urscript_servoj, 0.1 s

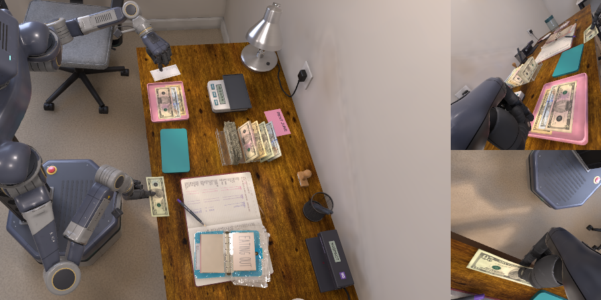R joints 65 58 -98 126 47 -85 -119, 414 -168 20, 84 9 -53, -54 14 -83, 0, tips 12 40 125, 17 51 126, 6 44 70, -10 41 62, -22 40 56. L joints 88 59 -71 88 112 -74 -62, 461 341 97, 26 -34 -91, -57 71 -42, 0, tips 21 -44 80, 17 -47 124, 6 -43 75, -10 -41 66, -22 -39 60. Torso joints 437. Base. Camera 447 -671 1317, 17 46 -87, 99 -9 14
servoj([1.1297, 1.0101, -1.7024, 2.2047, 0.8153, -1.4756, -2.0791]) # right
rq_move(255) # right
set_thumb([0.012, 0.040, 0.125]) # right
set_index([0.017, 0.051, 0.126]) # right
set_middle([0.006, 0.044, 0.070]) # right
set_ring([-0.010, 0.041, 0.062]) # right
set_little([-0.022, 0.040, 0.056]) # right
servoj([1.5411, 1.0365, -1.2398, 1.5287, 1.9539, -1.2896, -1.0867]) # left
rq_move(255) # left
set_thumb([0.021, -0.044, 0.080]) # left
set_index([0.017, -0.047, 0.124]) # left
set_middle([0.006, -0.043, 0.075]) # left
set_ring([-0.010, -0.041, 0.066]) # left
set_little([-0.022, -0.039, 0.060]) # left
set_torso([0.437])
set_base([0.000, 0.000, 0.0000])

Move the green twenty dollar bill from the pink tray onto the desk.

servoj([1.1278, 1.0021, -1.7138, 2.2108, 0.7979, -1.4806, -2.0576]) # right
set_thumb([0.015, 0.046, 0.124]) # right
set_index([0.018, 0.047, 0.124]) # right
set_thumb([0.022, -0.044, 0.080]) # left
set_index([0.017, -0.047, 0.125]) # left
set_middle([0.006, -0.043, 0.074]) # left
set_ring([-0.010, -0.041, 0.067]) # left
set_base([0.000, 0.000, -0.0002])
